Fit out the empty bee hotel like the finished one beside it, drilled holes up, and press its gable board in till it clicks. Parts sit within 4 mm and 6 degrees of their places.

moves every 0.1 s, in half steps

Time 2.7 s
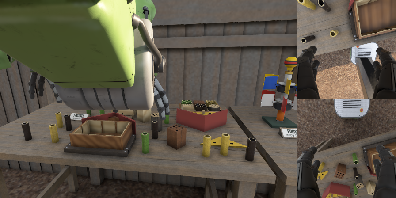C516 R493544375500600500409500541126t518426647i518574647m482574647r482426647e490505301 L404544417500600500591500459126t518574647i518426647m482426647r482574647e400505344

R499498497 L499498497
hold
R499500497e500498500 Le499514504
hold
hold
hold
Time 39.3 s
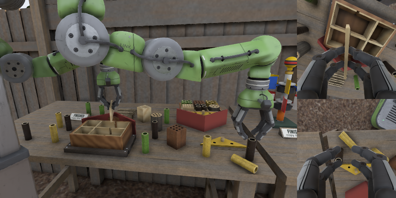C516 R580570384500600500401500516022t518481647i518519646m482519646r482481646e505508364 L457560435500600506401501486003t518509646i518491647m482490646r482508647e387515408

L494514431499540497500
L494520455499540497500
L495524479500538500500
L497516493500524500500
L498506496498510499500
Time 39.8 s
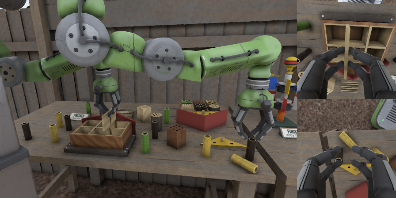C516 R580570384500600500401500516022t518481647i518519646m482519646r482481646e505508364 L457565427502600506401502514003t518509646i518491647m482490646r482508647e382518407

hold
hold
L497508501499498502500
L497516501
L497520501
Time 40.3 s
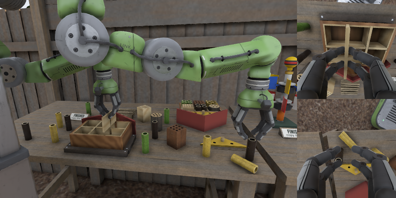C516 R580570384500600500401500516022t518481647i518519646m482519646r482481646e505508364 L457567427502600504401501514003t518509646i518491647m482490646r482508647e382519407

L497516501
L498510503
L498506506503500499500
L499506502506498499500
L497506498508500498500
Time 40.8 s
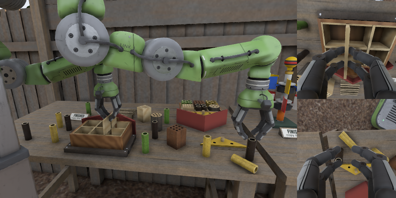C516 R580570384500600500401500516022t518481647i518519646m482519646r482481646e505508364 L457570427502600507401501513003t518509646i518491647m482490646r482508647e382520407

L496508495508500498500
L496510495508500498500
L498508496
L498506496
hold
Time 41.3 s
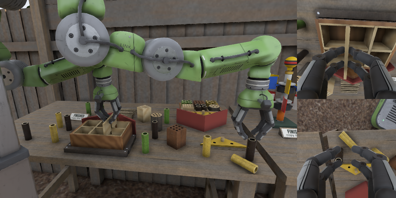C516 R580570384500600500401500516022t518481647i518519646m482519646r482481646e505508364 L457572427503599511401501514003t518509646i518491647m482490646r482508647e380521407

hold
L497500498
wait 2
L498508499498500499500
L497520498497500501500
L497528498497500501500
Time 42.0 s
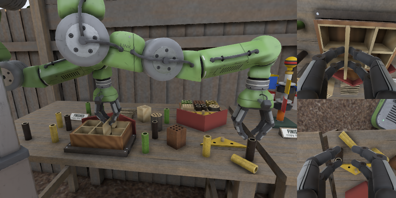C516 R580570384500600500401500516022t518481647i518519646m482519646r482481646e505508364 L457574426503599510401501514003t518509646i518490647m482490646r482508647e380522407

L497530498
L497530498
L497528498
L498526499
L498522499t500493497i500511495m500509496r500490496
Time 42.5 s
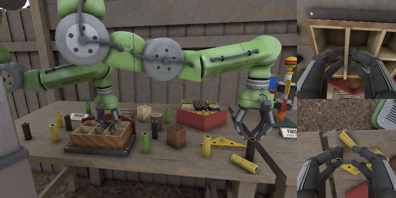C516 R580570384500600500401500516022t518481647i518519646m482519646r482481646e505508364 L457582426502599510401501514003t518509646i518491647m482490646r482508647e379524407

L497512501t500498499i500504499m500503499r500497499
L497506501t500501500i500499500m500499500r500501500
Lt500501500i500499500m500499500r500501500
Lt500502500i500498500m500498500r500502500
Lt500502500i500498500m500498500r500502500
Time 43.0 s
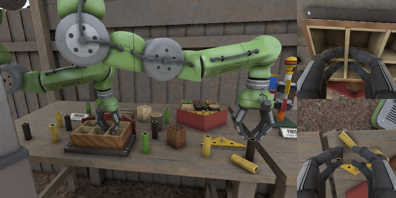C516 R580570384500600500401500516022t518481647i518519646m482519646r482481646e505508364 L457584426502599510401501514008t518512647i518488648m482487646r482511647e379524407

Lt500504500i500495500m500496500r500505500
Li500496499m500497500
Lm500499500
L497496498
L497482498497510501500
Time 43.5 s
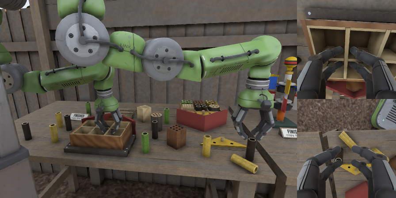C516 R580570384500600500401500516022t518481647i518519646m482519646r482481646e505508364 L457583426502600510401501514015t518515647i518484647m482485646r482515647e379524407

L499464502497520501500
L502448508499524502500
L509440518498524503500t500503500i500498500m500497500r500503500
L524454543498524503500t500508500i500493500m500492500r500508500
L538472569498524503500t500513500i500487500m500487500r500513500
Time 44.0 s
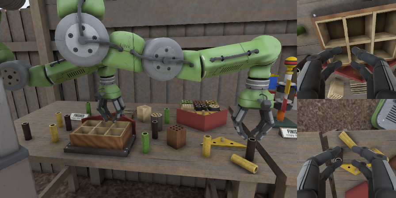C516 R580570384500600500401500516022t518481647i518519646m482519646r482481646e505508364 L460572432502600507406500535024t518520647i518480647m482480646r482520647e384522407

L547488587498524503500t500516500i500483500m500483500r500517500
L552494595499524502500t500517499i500482500m500482500r500518499
L552498595499524502500t500513500i500486500m500486500r500514500
L552498595499524502500
L552498595499524502500t500503500r500504500
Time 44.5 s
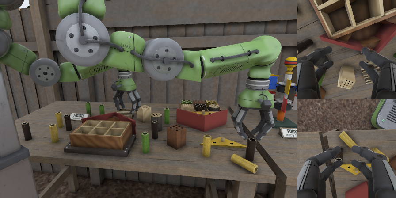C516 R580570384500600500401500516022t518481647i518519646m482519646r482481646e505508364 L474571456500600503416498554065t518541647i518460647m482460646r482540647e404521417

L552498595498524499500
L552500595498524499500
L553500593500524500500
L551500589500524500500
L545504581498524499500
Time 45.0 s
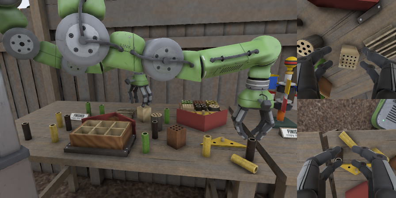C516 R580570384500600500401500516022t518481647i518519646m482519646r482481646e505508364 L488571480500600500430499571066t518541647i518459647m482459646r482541647e423514434

L529514553498524499500
L514522526500524500500
Re502498501 L503518507501516498500e507512507
hold
L497500498
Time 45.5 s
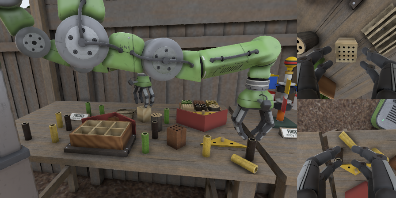C516 R580570384500600500401500516022t518481647i518519646m482519646r482481646e505507364 L491574486500600500440500580066t518541647i518459647m482459646r482541647e429513440

hold
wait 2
L498500499
L498500499
hold
hold
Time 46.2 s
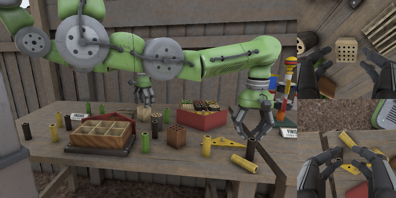C516 R580570384500600500401500516022t518481647i518519646m482519646r482481646e505507364 L491575486500600500440500580066t518541647i518459647m482459646r482541647e429513440

L498514499
L500528500500498500500t500497500i500503500m500503500r500497500
L498536499t500495500i500505500m500505500r500495500
L497530501t500495500m500505500
L497518501t500495500i500505500m500505500r500495500
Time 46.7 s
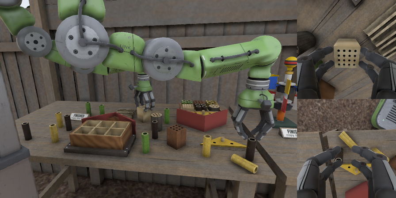C516 R580570384500600500401500516022t518481647i518519646m482519646r482481646e505507364 L491581486500600500439500579058t518537647i518463647m482463646r482537647e429514440

Lt500495500i500505500m500505500r500495500
Lt500495500i500505500m500505500r500495500
Lt500498500i500503500m500503500
Lt500493499i500511498m500511498r500489498
Lt500487497i500519496m500519496r500481496
Lt500485496i500522494m500522494r500479494
Li500521495m500521495
hold
Lr500480495
L497496498
hold
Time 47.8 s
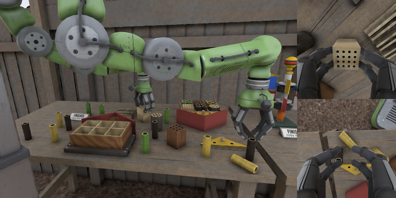C516 R580570384500600500401500516022t518481647i518519646m482519646r482481646e505507364 L491582486500600500439500579052t518533646i518466646m482466646r482533646e429514440

hold
hold
L497476501
L496454499
L498428499
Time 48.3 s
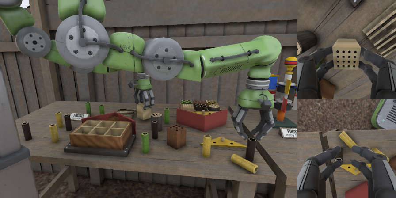C516 R580570384500600500401500516022t518481647i518519646m482519646r482481646e505507364 L491576486500600500439500579052t518533646i518466646m482466646r482533646e429514440

L496412495500498500500
L490404483500486500500
L480412462499474502500
L465436433499466502500
L456462408499464502500
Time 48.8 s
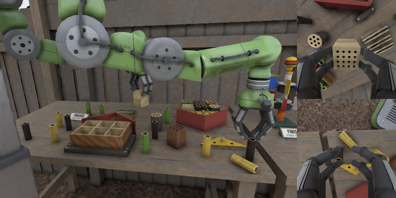C516 R580570384500600500401500516022t518481647i518519646m482519646r482481646e505507364 L487556476500600501426500567052t518533646i518466646m482466646r482533646e425509435

L447484392499464502500e438516434
L445494388497464501500e437520436
Re502498501 L445500388497464501500e431512437
L447502389497464501500
L449502393497464501500
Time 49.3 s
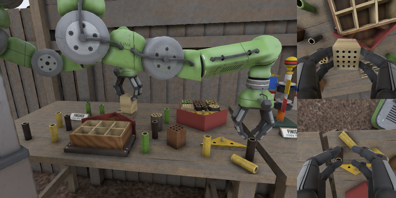C516 R580570384500600500401500516022t518481647i518519646m482519646r482481646e505507364 L474555449501600501409501540052t518533646i518466646m482466646r482533646e407512418

L451502400497464501500
L460500423497464501500
L471500447499466502500
L485500473499478502500
hold
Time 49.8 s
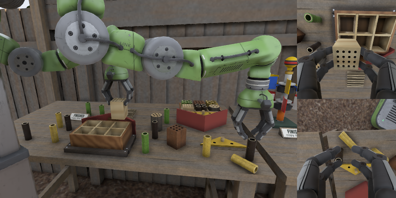C516 R580570384500600500401500516022t518481647i518519646m482519646r482481646e505507364 L467555434501600501401501516052t518533646i518466646m482466646r482533646e395511411

L498500499
hold
hold
hold
L495498497
hold
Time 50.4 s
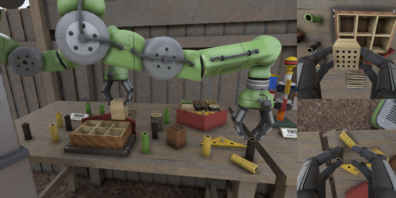C516 R580570384500600500401500516022t518481647i518519646m482519646r482481646e505507364 L467555434500600500401500516052t518533646i518466646m482466646r482533646e395511411

L497500498
hold
hold
hold
L497514501
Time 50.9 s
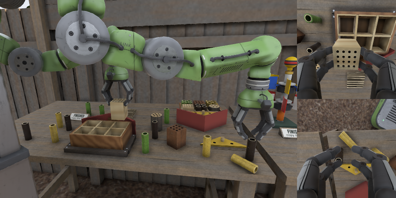C516 R580570384500600500401500516022t518481647i518519646m482519646r482481646e505507364 L467556434500600500401500516052t518533646i518466646m482466646r482533646e395511411

L497530501
L498540499
L498538499
L497538498
L496538499
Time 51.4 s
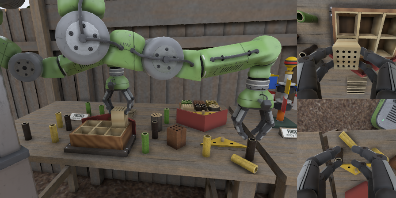C516 R580570384500600500401500516022t518481647i518519646m482519646r482481646e505507364 L467566434500600500401500516052t518533646i518466646m482466646r482533646e394515410

L497550498
L496560499
L497554501e496526499
L497540501t500490498i500516497m500516497r500485497e498520499
L498522499t500497499i500506499m500505499r500495499e498512499
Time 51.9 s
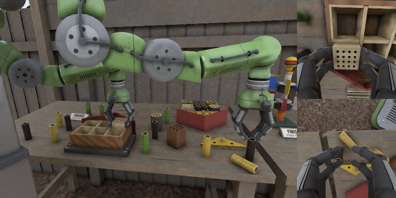C516 R580570384500600500401500516022t518481647i518519646m482519646r482481646e505508364 L467579434500600500401500516052t518534646i518466647m482466646r482534646e393521410

Lt500501500i500499500m500499500r500501500e498502499
L497502498t500501500r500501500
Lt500501500i500498500m500498500r500501500
Lt500502500i500498500m500498500r500502500
Lt500503500i500495500m500496500r500504500
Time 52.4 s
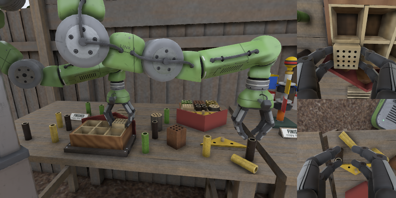C516 R580570384500600500401500516022t518481647i518519646m482519646r482481646e505508364 L467579434500600500401500516057t518537646i518464646m482463646r482535646e393521410

Lt500503500m500497500r500505500
Li500495500m500498500r500505500
L496498499
L496484499500510500500i500497500
L501468498500520500500i500499500r500500501
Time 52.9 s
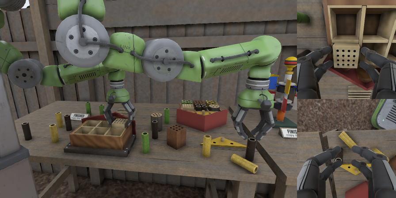C516 R580570384500600500401500516022t518481647i518519646m482519646r482481646e505508364 L467577434501600500402501521064t518539646i518459646m482461646r482540646e393521410

L521458495500524500500i500501500r500499500
L541458489500524500500t500502500i500500501m500498500r500501500
L570472482500526500500r500501500
L592488478500526500500
L603498475500526500500
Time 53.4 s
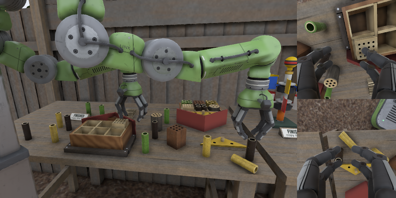C516 R580570384500600500401500516022t518481647i518519646m482519646r482481646e505508364 L483571430500600500409500542066t518541646i518459647m482459646r482541647e406517413

L604498474498524499500i500500499
L603498473498524499500
L602498474501526498500
L602498474501526498500
L602498474499526497500
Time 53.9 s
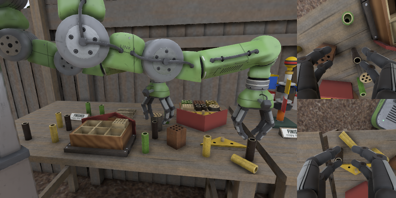C516 R580570384500600500401500516022t518481647i518519646m482519646r482481646e505508364 L510571423499600500421499561066t518541646i518459646m482459646r482541647e431511414

L598500476499524497500
L587504479499524497500
L558514486499526497500
L527522492501524496500
L504518498501516496500
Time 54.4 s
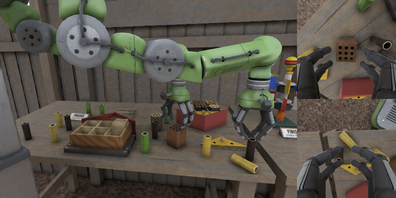C516 R580570384500600500401500516022t518481647i518519646m482519646r482481646e505508364 L526574419499600500436500577066t518541646i518459646m482459646r482541647e449502413

L497506501
hold
hold
hold
hold
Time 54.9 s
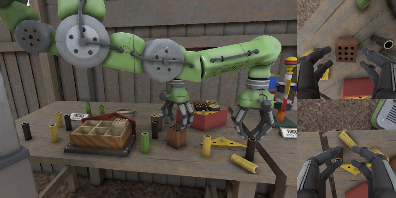C516 R580570384500600500401500516022t518481647i518519646m482519646r482481646e505508364 L526575419500600500437500578066t518541646i518459646m482459646r482541647e449503413

L498498499
L497498501
L497498501
L497498501
hold
hold
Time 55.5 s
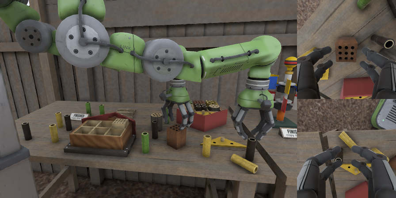C516 R580570384500600500401500516022t518481647i518519646m482519646r482481646e505508364 L526575420500600500437500578066t518541646i518459646m482459646r482541647e449503413

L498512499
L498528499t500497500i500503500m500503500r500497500
L497534498t500495500i500505500m500505500r500495500
L497530498500498500500t500495500r500495500
L498518499t500495500i500505500m500505500r500495500
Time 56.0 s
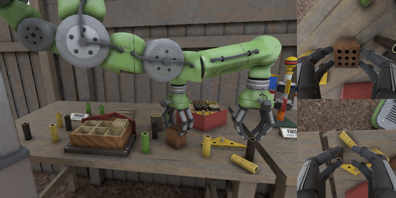C516 R580570384500600500401500516022t518481647i518519646m482519646r482481646e505508364 L527581419500600500436500577058t518537646i518463646m482463646r482537647e450504413

L496506499500500500500t500495500i500505500m500505500r500495500
Lt500501500i500505500m500505500r500495500
Lt500498500i500504500m500504500
Lt500492499i500511498m500511498r500489498
Lt500485497i500518496m500518496r500481495
Lt500485497i500521495m500521495r500479495
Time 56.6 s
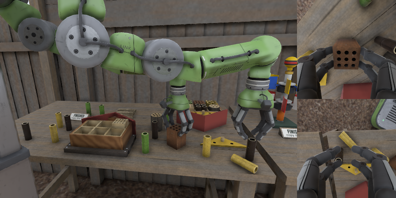C516 R580570384500600500401500516022t518481647i518519646m482519646r482481646e505508364 L526582419500600500437500577052t518533646i518466646m482466646r482534646e451504413

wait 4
L497496498
hold
hold
hold
L496478499
L496456499
L497430501
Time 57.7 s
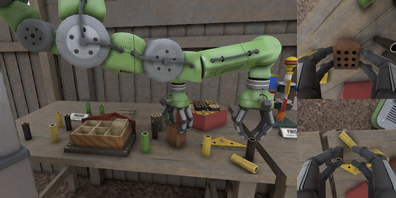C516 R580570384500600500401500516022t518481647i518519646m482519646r482481646e505508364 L526578419500600500437500577052t518533646i518466646m482466646r482534646e450503413

L494412501500498500500e496484499
L481406499500490500500
L462414499500480500500
L431436499499476502500
L401458501499474502500
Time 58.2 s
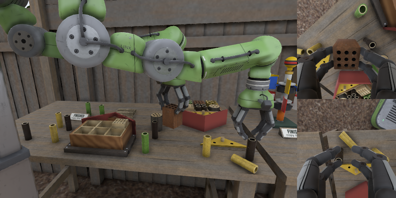C516 R580570384500600500401500516022t518481647i518519646m482519646r482481646e505508364 L520557419501600500428501570052t518533646i518466646m482466646r482534646e442502413

L382480500499474502500
L379492501501474503500
L379500501499474504500
L379502501498474503500e396518493
L377502500498474503500e393516491
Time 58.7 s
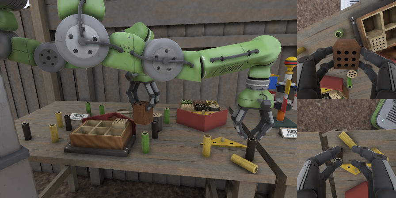C516 R580570384500600500401500516022t518481647i518519646m482519646r482481646e505508364 L490555420501600499415501552052t518533646i518466646m482466646r482534646e414508411

L377502500499474504500
L377500500499474504500
Re500498500 L379502501501474503500e394508486
L384502501499474502500e397510484
L392502500498474503500
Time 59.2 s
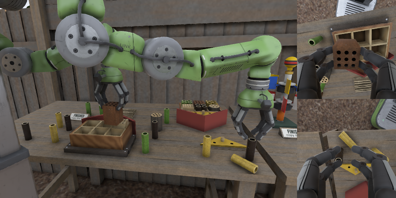C516 R580570384500600500401500516022t518481647i518519646m482519646r482481646e505507364 L460555420501600499405501532052t518533646i518466646m482466646r482534646e386511408

L415500498499474504500
L441500499501476503500
L469502499501484503500
hold
L497500501
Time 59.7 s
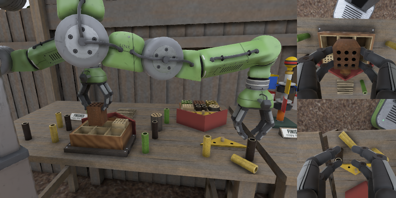C516 R580570384500600500401500516022t518481647i518519646m482519646r482481646e505507364 L447555420499600499401499516052t518533646i518466646m482466646r482534646e374509405

Le502514501
hold
Le500512500
hold
hold
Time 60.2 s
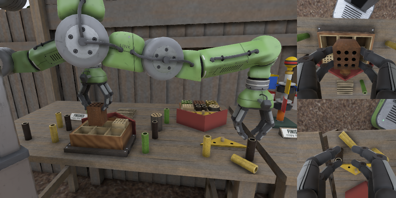C516 R580570384500600500401500516022t518481647i518519646m482519646r482481646e505507364 L447555420499600499401499516052t518533646i518466646m482466646r482534646e374510405

hold
hold
L498500499
hold
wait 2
R506500509 L497516498
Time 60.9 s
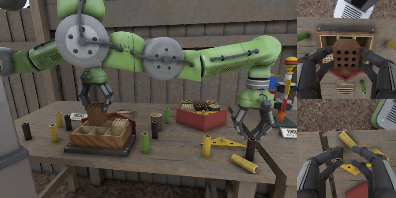C516 R580570384500600500401500516022t518481647i518519646m482519646r482481646e505507364 L447556420499600499401499516052t518533646i518466646m482466646r482534646e374510405

R518500519 L497532498
R531504533 L497540501
R537508539 L497538501
R528516531500500500500 L497540501501500498500
R515518517 L498540499
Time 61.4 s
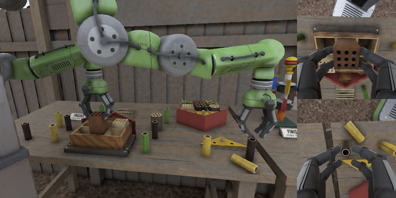C516 R588573392499600500401499516022t518481647i518519646m482519646r482481646e514506368 L447566420499600499401499516052t518533646i518466646m482466646r482534646e373515405

R501512506 L497550498
R497502501 L495558497
L494554498
L497538501t500490498i500516497m500516497r500485497
L499522502t500496499i500505499m500505499r500495499
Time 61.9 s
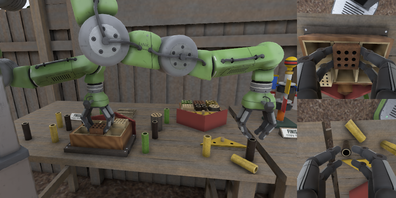C516 R588574392500600500401500516022t518481647i518519646m482519646r482481646e515506369 L447579420499600499401499516052t518534646i518466646m482466646r482534646e372520405

L498510499t500501500i500499500m500499500r500501500
Lt500501500i500499500r500501500
Lt500501500i500498500m500498500r500501500
L496502499t500502500i500498500m500497500r500502500
Lt500504500i500496500m500495500r500504500
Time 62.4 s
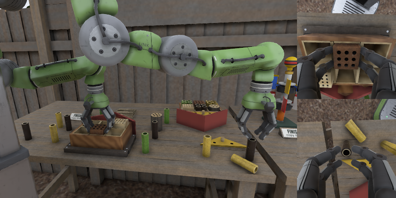C516 R588574392500600500401500516022t518481647i518519646m482519646r482481646e515506369 L447579420500600500401500516057t518537647i518464646m482463646r482536646e372520405

Lt500503500i500495500r500505500
Lm500496500
Li500498500m500499500r500504500
Re500498500 L496492499i500501500r500504501e500506500
L496474499498502499500r500504501
